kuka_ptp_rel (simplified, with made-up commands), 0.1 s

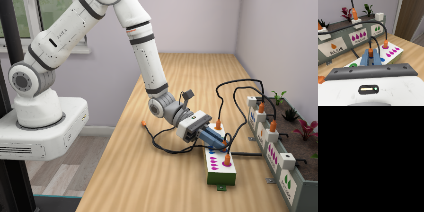R joints 6 42 122 -147 60 -9, 668 -167 59, 78 -56 -28, -58 -82 0, 12. Torso joints 381. Base. Camera 544 -823 464, -7 91 -41, 100 8 0

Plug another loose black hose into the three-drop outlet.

PTP_REL {A1 -0.13, A2 0.08, A3 -0.01, A4 0.12, A5 0.13, A6 0.22}
GRIP(0.3)
